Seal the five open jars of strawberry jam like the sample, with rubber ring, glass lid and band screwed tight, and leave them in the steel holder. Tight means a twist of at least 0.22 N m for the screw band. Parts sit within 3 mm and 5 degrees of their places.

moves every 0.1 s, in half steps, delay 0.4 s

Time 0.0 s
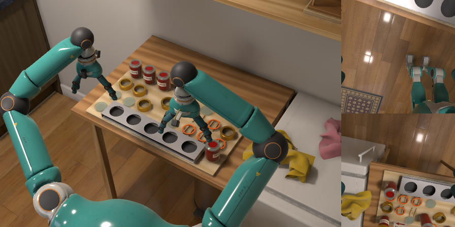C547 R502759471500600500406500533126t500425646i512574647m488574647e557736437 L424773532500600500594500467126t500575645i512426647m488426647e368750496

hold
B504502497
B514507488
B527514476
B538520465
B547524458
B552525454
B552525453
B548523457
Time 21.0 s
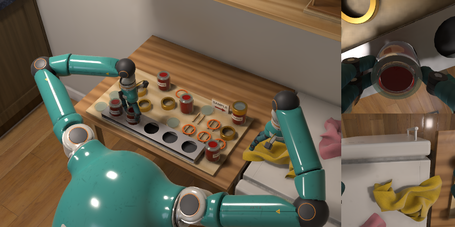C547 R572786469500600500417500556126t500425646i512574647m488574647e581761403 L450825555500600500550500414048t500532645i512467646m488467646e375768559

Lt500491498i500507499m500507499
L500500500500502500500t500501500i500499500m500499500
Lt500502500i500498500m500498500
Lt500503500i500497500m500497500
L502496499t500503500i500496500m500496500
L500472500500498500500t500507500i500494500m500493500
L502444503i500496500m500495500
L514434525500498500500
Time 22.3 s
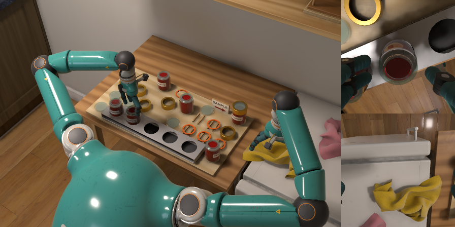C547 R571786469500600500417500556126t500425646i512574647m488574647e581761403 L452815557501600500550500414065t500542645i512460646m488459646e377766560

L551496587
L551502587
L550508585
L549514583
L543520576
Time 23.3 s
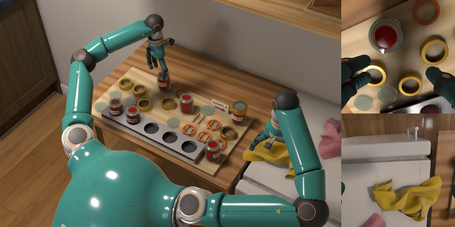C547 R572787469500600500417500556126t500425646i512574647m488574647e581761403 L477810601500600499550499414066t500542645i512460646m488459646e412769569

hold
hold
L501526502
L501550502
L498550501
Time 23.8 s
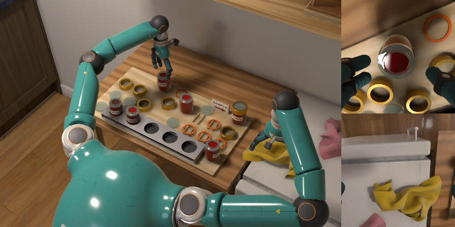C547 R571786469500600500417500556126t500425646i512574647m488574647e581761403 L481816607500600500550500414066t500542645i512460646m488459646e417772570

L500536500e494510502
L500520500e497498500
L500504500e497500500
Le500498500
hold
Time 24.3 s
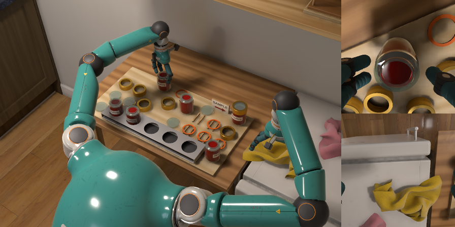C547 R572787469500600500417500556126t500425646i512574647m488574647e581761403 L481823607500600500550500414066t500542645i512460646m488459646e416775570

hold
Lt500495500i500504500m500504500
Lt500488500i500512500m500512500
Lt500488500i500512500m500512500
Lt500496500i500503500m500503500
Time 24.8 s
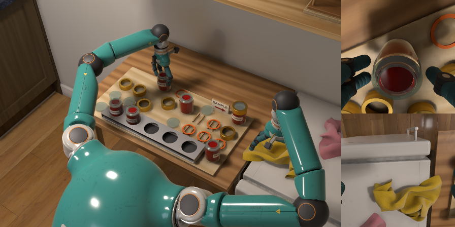C547 R571786469500600500417500556126t500425646i512574647m488574647e581761403 L481826607500600500550500414066t500542645i512460646m488459646e415775570

Lt500487497i500510498m500508498
Lt500475492i500519495m500518495
Lt500468488i500526492m500524493
Lt500469489i500525493
Lt500467488i500528492m500526493
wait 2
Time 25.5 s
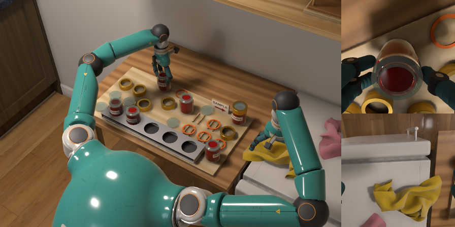C547 R572786469500600500417500556126t500425646i512574647m488574647e581761403 L481826607500600500550500414050t500533645i512466646m488467646e415775570

L495478481
L493458458
L487448434
L484452417
L483460409
L482464405
L481470403
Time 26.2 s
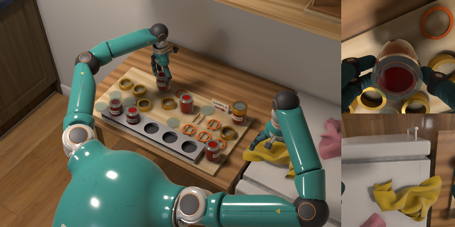C547 R572786469500600500417500556126t500425646i512574647m488574647e581761403 L480821601500600500550500414049t500533644i512466646m488467646e413773570

L483474402
L483480402497500500500
L482484401e480480490
L482490401e483480491
L481498403e490486493
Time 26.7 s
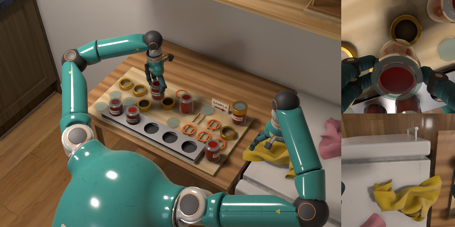C547 R572786469500600500417500556126t500425646i512574647m488574647e581761403 L475811576500600501550501414049t500533644i512466646m488467646e402767568

L484516417e498494497
L487530434e498502501
L494538462e498508504
L500534487
L502520499
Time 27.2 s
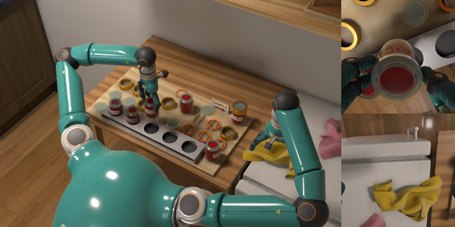C547 R572787469500600500417500556126t500425646i512574647m488574647e581761403 L469810549500600501550501414049t500533644i512466646m488467646e397763565

hold
hold
hold
L500500500
L498502501
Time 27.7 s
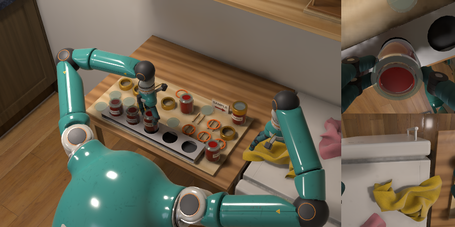C547 R572787469500600500417500556126t500425646i512574647m488574647e581761403 L468818543500600500550500414049t500533644i512466646m488467646e397765566

L498506501
L500508500
L500510500
L500510500
L500510500
L500508500
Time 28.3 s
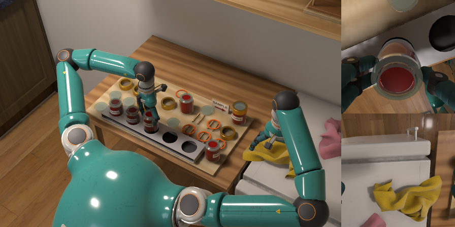C547 R572786469500600500417500556126t500425646i512574647m488574647e581761403 L468819543500600500550500414049t500533644i512466646m488467646e397765566

L500508500
L500510500
L500510500
L500510500
L500510500
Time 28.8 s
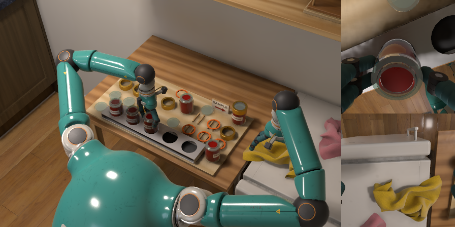C547 R572786469500600500417500556126t500425646i512574647m488574647e581761403 L468822543500600500550500414049t500533644i512466646m488467646e397766567

L500510500
L500506500
L500498500
hold
hold
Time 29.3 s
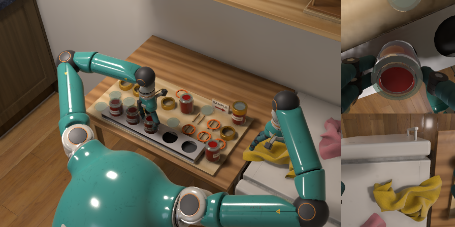C547 R572786469500600500417500556126t500425646i512574647m488574647e581761403 L468825543500600500550500414049t500533644i512467646m488467646e397768567

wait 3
Lt500473492i500523494m500521495
L500500500500502500500t500490498i500509499m500508499
Lt500501500i500499500m500499500
Lt500502500i500498500m500498500
Lt500502500i500497500m500497500
L500496500t500503500i500496500m500496500
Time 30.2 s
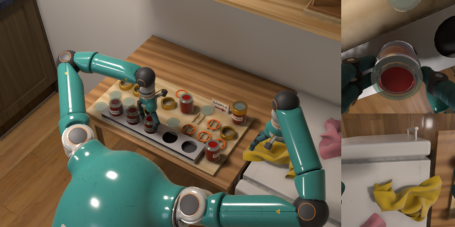C547 R572786469500600500417500556126t500425646i512574647m488574647e581761403 L468825543500600500550500414049t500533644i512466646m488467646e397768567

L500474500t500506500i500494500m500494500
L504448502500498500500i500496500
L518436514
L536438528
L556456543
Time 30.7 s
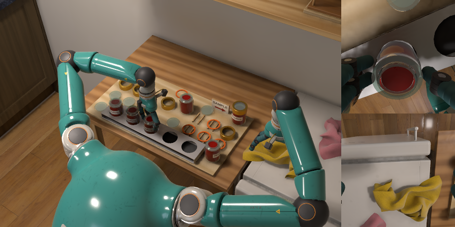C547 R572787469500600500417500556126t500425646i512574647m488574647e581761403 L468824543500600500550500413057t500537645i512462646m488463646e397768567

L567478554e556496505
L572492558t500500501e560496502
L575498558
L575506558
L574512560
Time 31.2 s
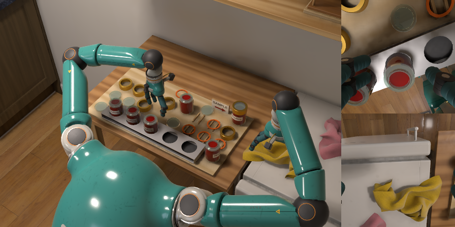C547 R572786469500600500417500556126t500425646i512574647m488574647e581761403 L478810550500600500550500414065t500542645i512460646m488459646e404764567

L566518553
L554522544
L535526529
L517528512
L506518505
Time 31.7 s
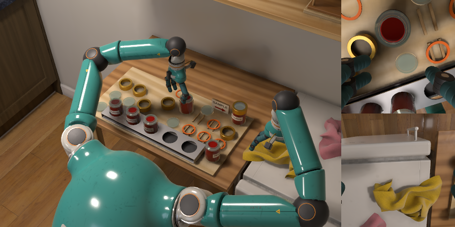C547 R572786469500600500417500556126t500425646i512574647m488574647e581761403 L498810566500600499550500414065t500542646i512460646m488459646e422765567

hold
hold
hold
L498524501
L497548502
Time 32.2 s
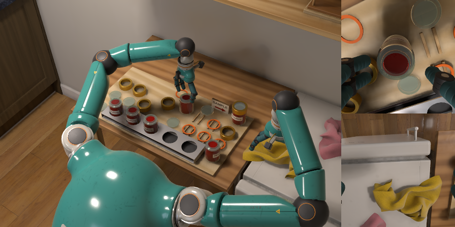C547 R572786469500600500417500556126t500425646i512574647m488574647e581761403 L504816571500600500550500414065t500542646i512460646m488459646e430769567

L497550502
L498536501
L500518500
hold
hold
Lt500496500i500504500m500504500
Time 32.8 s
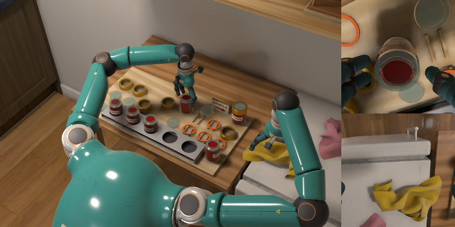C547 R572787469500600500417500556126t500425646i512574647m488574647e581761403 L504824572500600500550500414065t500542646i512460646m488459646e429773568

Lt500488500i500512500m500512500
Lt500488500i500512500
Lt500496499i500503500m500503500
Lt500484496i500512498m500510498
Lt500472490i500521494m500520495
Lt500467487i500526492m500525493
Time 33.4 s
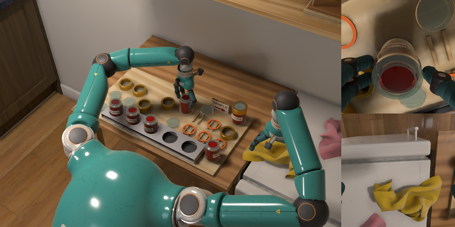C547 R572786469500600500417500556126t500425646i512574647m488574647e581761403 L504826572500600500550500414053t500536646i512465647m488465646e429774568

Lt500468488
Lt500467488i500529492m500527493
hold
hold
L490484477
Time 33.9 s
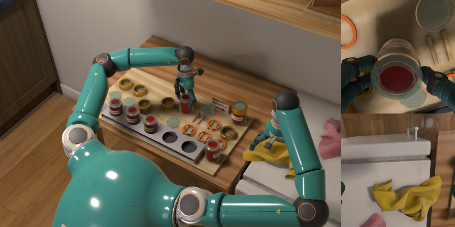C547 R572786469500600500417500556126t500425646i512574647m488574647e581761403 L504826572500600500550500414049t500533645i512466646m488467646e429774568

L481470452e480474497
L472458434
L466456420
L465458416
L464464414
L463468412
L464474414e487472493
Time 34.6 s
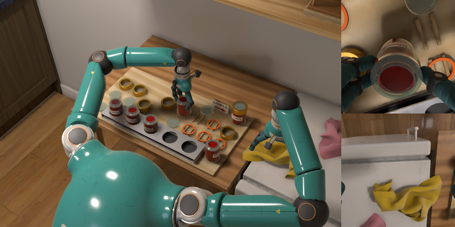C547 R572787469500600500417500556126t500425646i512574647m488574647e581761403 L500821563500600500550500414049t500533645i512466647m488467646e425770568

L467490422497500500500e492478493
L473508435e498490497
L484524462
L495530486
L500522497
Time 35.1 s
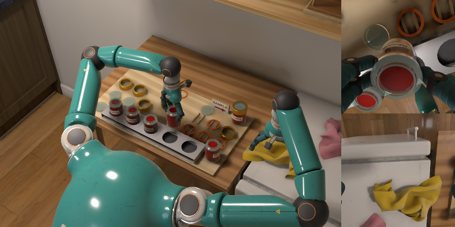C547 R572786469500600500417500556126t500425646i512574647m488574647e581761403 L490812539500600501550501414049t500533645i512466647m488467646e420763566

hold
hold
hold
L498500501
L500502503
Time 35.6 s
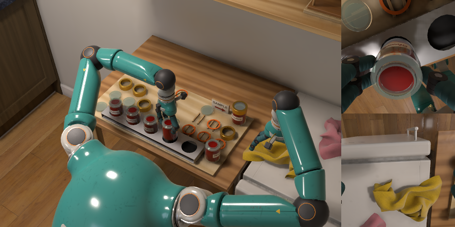C547 R572787469500600500417500556126t500425646i512574647m488574647e581761403 L486817530500600500550500414049t500533645i512466647m488467646e420763567

L500506503
L500508500
L499510498
L500510500
L500510500
L500508500
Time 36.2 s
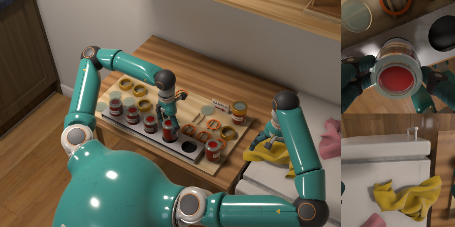C547 R572786469500600500417500556126t500425646i512574647m488574647e581761403 L486818531500600500550500414049t500533645i512466647m488467646e420764567

L500508500
L500510500
L500510500
L500510500
L500510500
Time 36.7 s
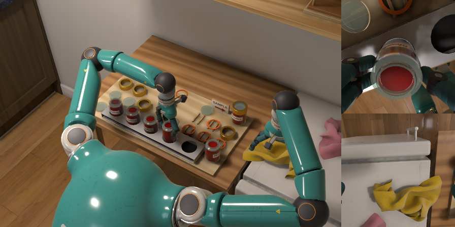C547 R572786469500600500417500556126t500425646i512574647m488574647e581761403 L486821531500600500550500414049t500533645i512466647m488467646e420765567

L500510500
hold
L500498500
hold
hold
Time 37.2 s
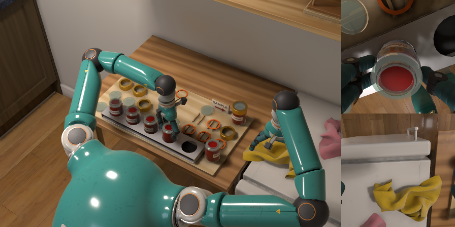C547 R572786469500600500417500556126t500425646i512574647m488574647e581761403 L486825531500600500550500414049t500533645i512466647m488467646e421767568

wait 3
L499500498t500477493i500521495m500520495
L499500498500502500500t500493499i500506499m500506499
Lt500501500i500499500m500499500
Lt500502500i500498500m500498500
Lt500502500i500497500m500497500
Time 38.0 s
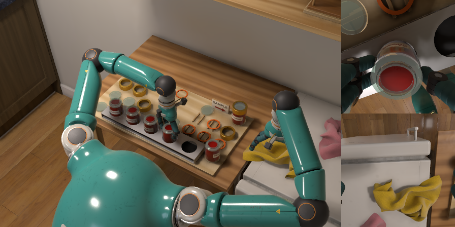C547 R572786469500600500417500556126t500425646i512574647m488574647e581761403 L486825531500600500550500414049t500533645i512466647m488467646e421767568

L500494500t500504500i500496500m500496500
L500466500t500507500i500494500m500494500
L506438498500498500500t500506500i500496500
L531432484t500503500
L561440468
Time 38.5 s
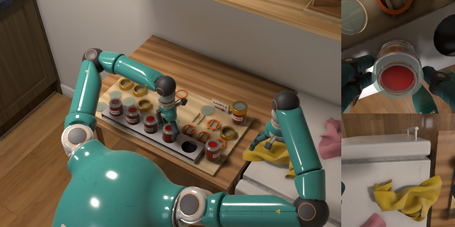C547 R572786469500600500417500556126t500425646i512574647m488574647e581761403 L486825531500600500550500413055t500536645i512464647m488465646e421767568

L583462457e591474468
L592484449e600478459
L595498447
L595506447
L589514452
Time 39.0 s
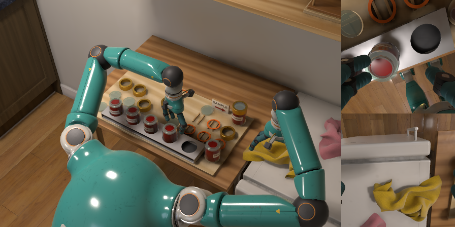C547 R571786469500600500417500556126t500425646i512574647m488574647e581761403 L495810526500600500550500414065t500542645i512459647m488460646e428761565

L578520457
L554528471
L528530484
L511520494
hold
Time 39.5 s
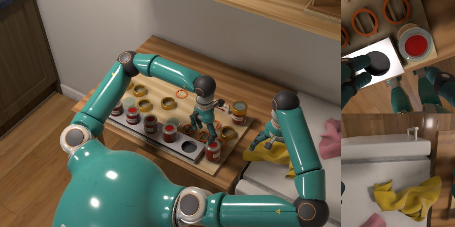C547 R572786469500600500417500556126t500425646i512574647m488574647e581761403 L520811512499600500550500414065t500542645i512459647m488460646e454759553

hold
hold
L499506506
L499514508
L499532506
L500544503
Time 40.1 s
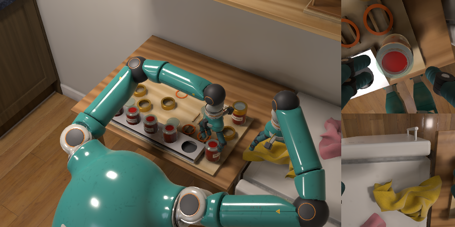C547 R572786469500600500417500556126t500425646i512574647m488574647e581761403 L526816509500600500550500414065t500542645i512459647m488460646e462762548

L500540500
L500528500
L500514500
hold
hold
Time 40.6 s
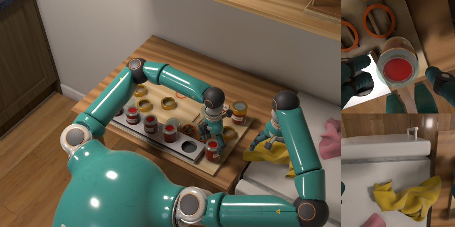C547 R572786469500600500417500556126t500425646i512574647m488574647e581761403 L526822510500600500550500414065t500542645i512459647m488460646e462766550

hold
L500500500t500491500i500508500m500508500
Lt500488500i500512500m500512500
Lt500492500i500508500m500507500
Lt500493499i500505499m500505499
Lt500481495i500513497m500513497
Lt500469489i500523494m500523494
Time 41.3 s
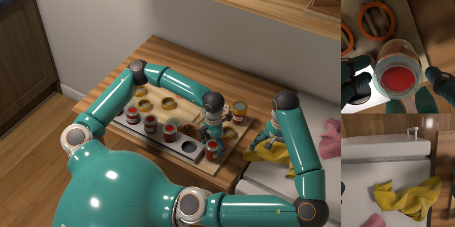C547 R572786469500600500417500556126t500425646i512574647m488574647e581761403 L526826510500600500550500414063t500541645i512460647m488461646e462768550

Lt500468488i500524493m500524493
Lt500466488i500527493m500526493
Li500527492
Lm500527493
hold
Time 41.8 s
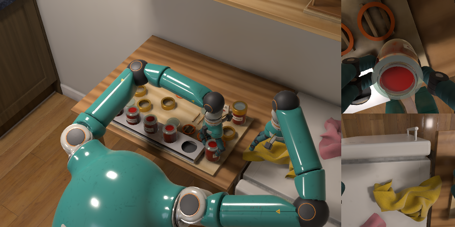C547 R572786469500600500417500556126t500425646i512574647m488574647e581761403 L526826510500600500550500414049t500533645i512467646m488467646e462768550

L496482501
L488452504
L467434513e466462511
L440432524e441458525
L420452531e428470535
L414482533
L431510525
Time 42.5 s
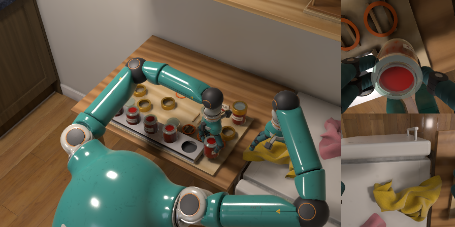C547 R572787469500600500417500556126t500425646i512574647m488574647e581761403 L524820511500600500550500414049t500533645i512467646m488467646e461765551

L467528513
L490530503
hold
L500502500500498500500
hold
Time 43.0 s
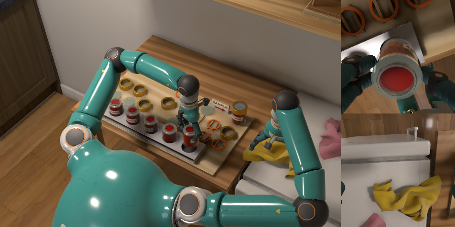C547 R571786469500600500417500556126t500425646i512574647m488574647e581761403 L505814518501600500550500414049t500533645i512467646m488467646e443760559

hold
hold
L501502502
L501506502
L500508500
L500510497
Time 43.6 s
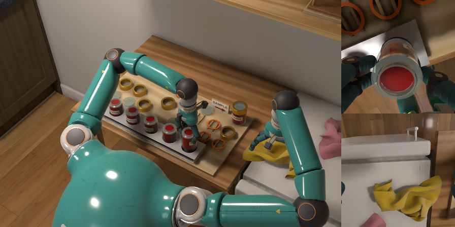C547 R572786469500600500417500556126t500425646i512574647m488574647e581761403 L505817518500600500551500414049t500533645i512467646m488467646e442762561

L499510498
L500510500
L501508502
L500510500
L500510500
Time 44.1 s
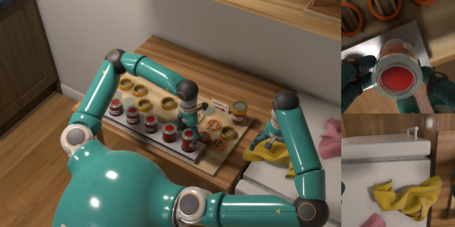C547 R572786469500600500417500556126t500425646i512574647m488574647e581761403 L505820518500600500551500414049t500533645i512467646m488467646e442763561

L500510500
L500510500
L500510500
L500508500
L500506500
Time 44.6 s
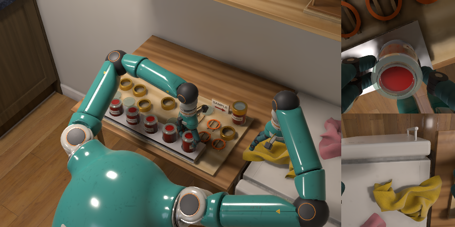C547 R572786469500600500417500556126t500425646i512574647m488574647e581761403 L505823518500600500551500414049t500533645i512467646m488467646e443765561

L500498500
hold
hold
hold
hold
hold
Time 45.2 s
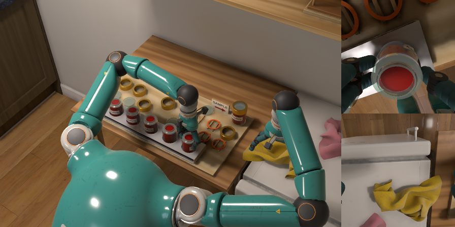C547 R572787469500600500417500556126t500425646i512574647m488574647e581761403 L505825518500600500551500414049t500533645i512467646m488467646e443766562

Lt500469490i500526493m500526493
L500500500501502502500t500484497i500513498m500513498
L500500500503504500500t500501500i500500501m500500501
Lt500501500i500498500m500498500
Lt500502500i500497500m500497500
Lt500503499i500497499m500496499
L500500500t500506500i500494500m500494500
L499490498498498501500t500506500i500496500
L499472498497496500500t500504501i500497500
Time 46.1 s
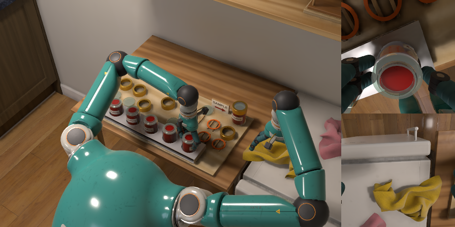C547 R572786469500600500417500556126t500425646i512574647m488574647e581761403 L505825518500600501550501413054t500536645i512465647m488465647e443766561

L501444502
L500426503
L500446500
L499482498
hold
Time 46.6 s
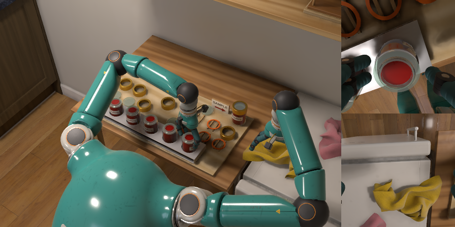C547 R572787469500600500417500556126t500425646i512574647m488574647e581761403 L505821518500600500551500414065t500542645i512459647m488459647e443765561

hold
hold
Lt500505501i500495501m500495501
Lt500516503i500484502m500484502
Lt500526501i500474501m500478501
Lt500527499i500473499m500473499
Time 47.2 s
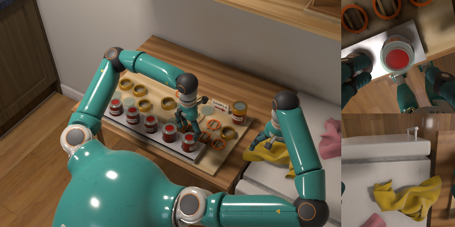C547 R572787469500600500417500556126t500425646i512574647m488574647e581761403 L505812518500600500551500414066t500542646i512459647m488459647e442760560

Lt500519497
Lt500509498i500491498m500489498
Lm500496499
hold
L501500502t500496500i500504500m500503500
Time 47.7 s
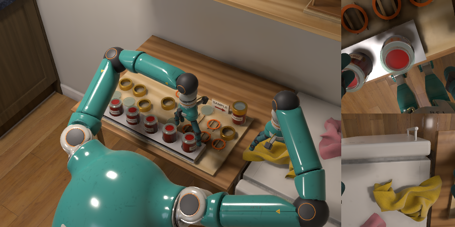C547 R572786469500600500417500556126t500425646i512574647m488574647e581761403 L505812518500600500551500414121t500570647i512432648m488433648e442760560

L502502503501502502500t500488500i500512500m500512500
L504504505t500488500i500512500
L505506506501502502500t500490499i500511499m500510499
L505508509t500493499i500511499m500510499
L506508511500502500500t500494500i500512500m500511500
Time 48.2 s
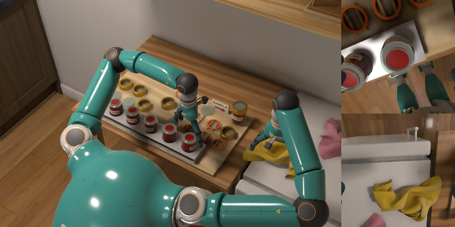C547 R572786469500600500417500556126t500425646i512574647m488574647e581761403 L505812519500600500551500414126t500573646i512429647m488429647e442760560

L506508511500504500500t500494500i500513500m500512500
L506510511500504500500t500494500i500513495m500512498
L509512511500504500500t500492500i500512491m500512494
L510512513502504499500t500492500i500514485m500513488
L508512514502504499500t500491498i500512488m500513486
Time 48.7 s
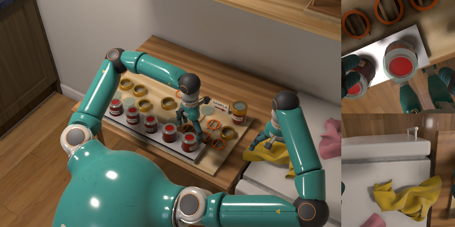C547 R572786469500600500417500556126t500425646i512574647m488574647e581761403 L506814521499600501549501413093t500558646i512448646m488447647e443762560

L507512512500504500500t500491495i500511493m500511490
L508514514500504500500t500490491i500510498m500510495
L508514514500506500500t500489488i500512500m500509499
L508514514t500488489i500512500m500513500
L508512514500504500500t500491493i500505500m500511500
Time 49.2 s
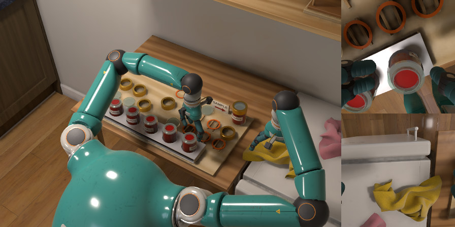C547 R572786469500600500417500556126t500425646i512574647m488574647e581761403 L508817524499600501545501411060t500546645i512470632m488468634e443764561

L508512514500506500500t500493497i500504500m500506500
L508514514t500495499m500504499
L508516514500504500500t500495500
L508514514500504500500t500492500
L508514514502504499500t500493500
